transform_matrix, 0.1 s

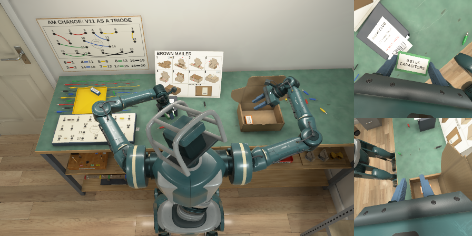R 436 -382 224, -1 67 -74, 100 1 -1, 35. L 470 93 134, 10 -16 -98, -87 -50 0, 79. Base. Camera -417 36 1360, 57 1 -82, -2 -100 -2
right matrix: 0.000 1.000 -0.010 0.436 0.744 0.007 0.668 -0.382 0.668 -0.007 -0.744 0.224; gripper: 0.035
left matrix: 0.492 -0.865 0.096 0.470 -0.851 -0.502 -0.157 0.093 0.184 -0.005 -0.983 0.134; gripper: 0.079
base: 0.000 0.000 0.000

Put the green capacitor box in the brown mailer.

right matrix: 0.000 1.000 -0.010 0.436 0.744 0.006 0.669 -0.382 0.669 -0.007 -0.744 0.224
left matrix: 0.492 -0.865 0.096 0.469 -0.851 -0.501 -0.157 0.092 0.184 -0.005 -0.983 0.134; gripper: 0.074
base: 0.000 -0.034 0.000
